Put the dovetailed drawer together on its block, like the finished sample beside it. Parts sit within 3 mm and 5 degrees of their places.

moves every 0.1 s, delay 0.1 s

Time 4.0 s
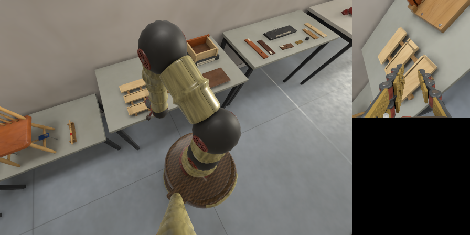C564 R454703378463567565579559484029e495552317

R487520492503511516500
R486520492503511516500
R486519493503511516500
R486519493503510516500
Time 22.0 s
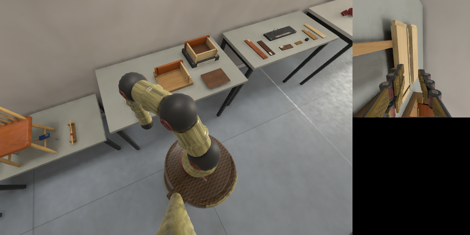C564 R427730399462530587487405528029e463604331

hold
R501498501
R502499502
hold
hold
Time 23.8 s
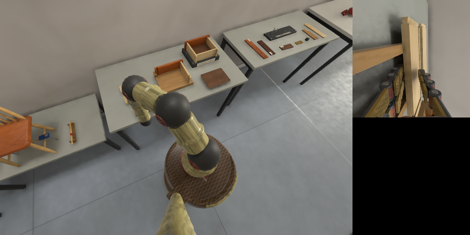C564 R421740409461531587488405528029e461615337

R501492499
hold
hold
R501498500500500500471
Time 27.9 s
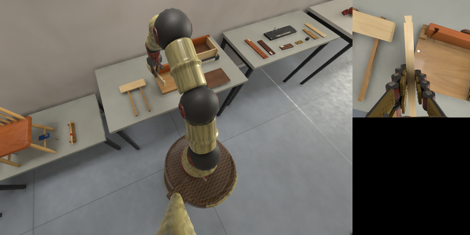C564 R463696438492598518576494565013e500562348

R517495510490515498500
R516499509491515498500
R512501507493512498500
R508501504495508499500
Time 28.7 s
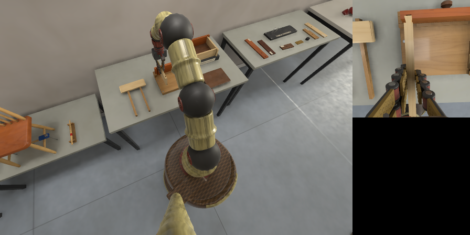C564 R472695444498600499591502541013e502570357

hold
hold
R499498498
hold
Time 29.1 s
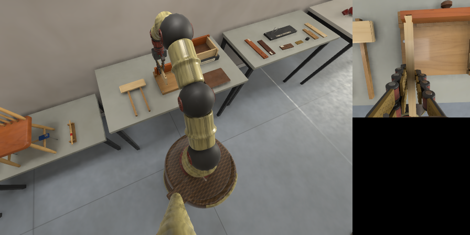C564 R471695444498600499591502541013e502570358

hold
hold
hold
R498502503
R496507507
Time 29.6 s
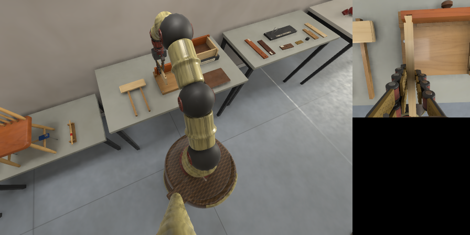C564 R471695444498600499591502541013e502570357

R494510509
R494509510501499501500
R495508508
R497507506501500501500
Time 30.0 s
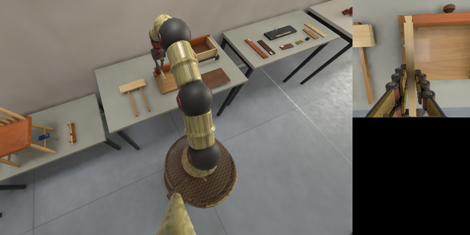C564 R469699447498600499591502541013e500575361

R498507502
R499507500
R499506499
R500505499
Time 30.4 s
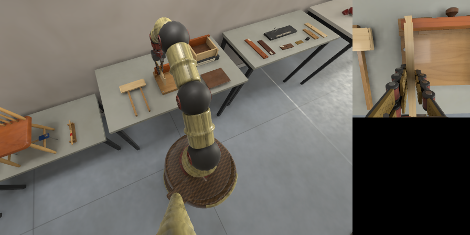C564 R468703449497600500591503541013e500579363

R500505498
R500505498
R500502498
hold
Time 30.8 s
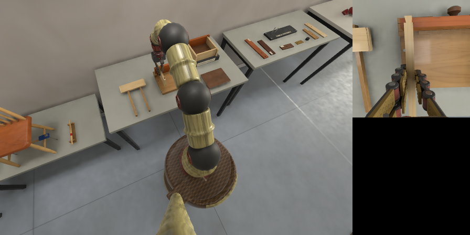C564 R468706449497600500591503541013e499580364

R500498498
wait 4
R500497498
hold
hold
hold
R500505498
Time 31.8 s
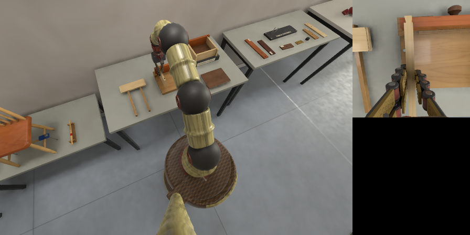C564 R468707449497600500591503541013e499581364

R500514498
R500521498
R499521499
R500520499
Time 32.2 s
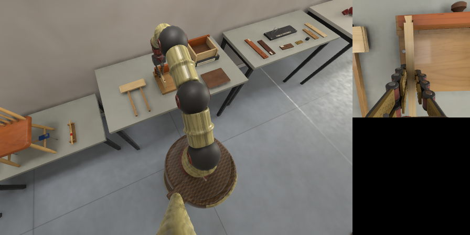C564 R468713449497600500591502541013e499584365

R500520498
R500516498
R500513498
R499509499
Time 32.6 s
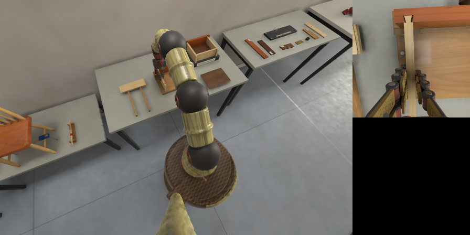C564 R468722449497600500591502541013e498589367

R499506499
hold
hold
R500499498500499500515
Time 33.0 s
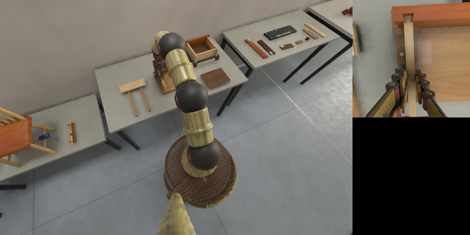C564 R468725450497600500591502541013e497592369

hold
hold
hold
hold
R500498499
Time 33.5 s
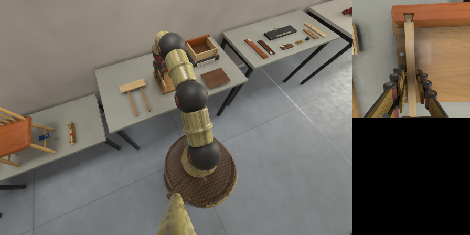C564 R468725449497600500591502542023e497592368

hold
hold
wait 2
R500485499
R501472498
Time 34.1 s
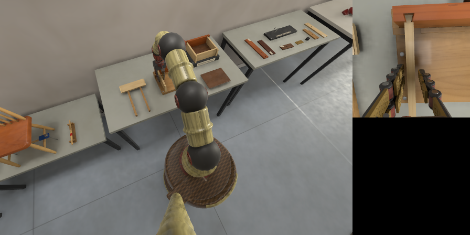C564 R468725450497600500591503542029e498592369

R504458499502500501500
R511455497503499501500
R526458497508496501500
R541469496512493501500
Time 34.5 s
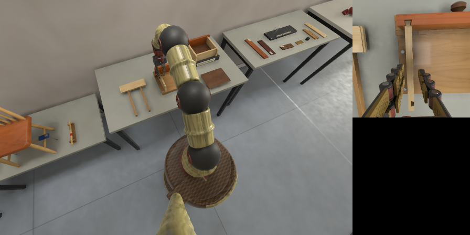C564 R470711449496600502590502543029e500581364

R553484495514492500500
R556495496515493499500
R556503495515493498500
R556504495515494497500
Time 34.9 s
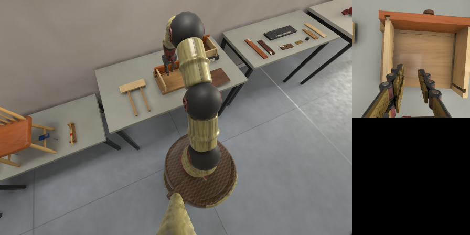C564 R489703449494598521586494551029e511567356

R556504495515495496500
R557504495515495495500
R557504495514495494500
R557504495514495493500
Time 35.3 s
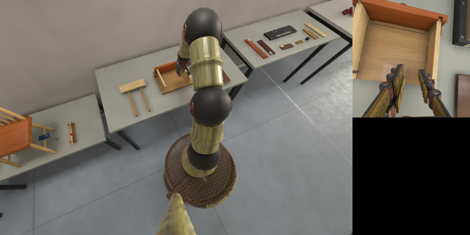C564 R513706448496591541581479555029e522563350

R557504496514496492500
R559504496514496491500
R562503496514496489500
R560503495514495489500
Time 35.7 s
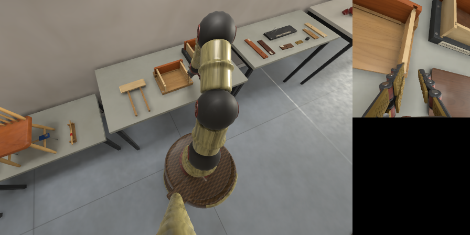C564 R536708447502581558574460554029e532564348

R555503496513492489500
R550503496512489489500
R545503497511487489500
R541502496511486490500
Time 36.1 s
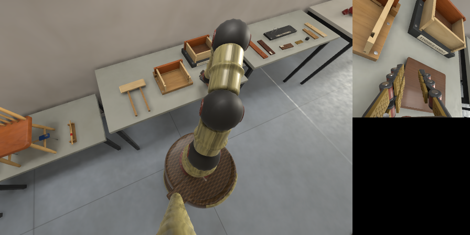C564 R558710446505569573560440552029e545569348

R539502496510486491500
R539502496510485491500
R539502496511485491500
R539502496511486491500
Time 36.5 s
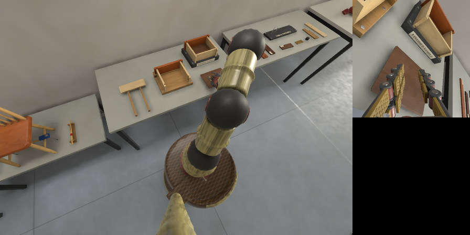C564 R573712446499558581543427553029e560576348

R539502496511486491500
R539502496512486492500
R537505496512486492500
R535508498512486492500
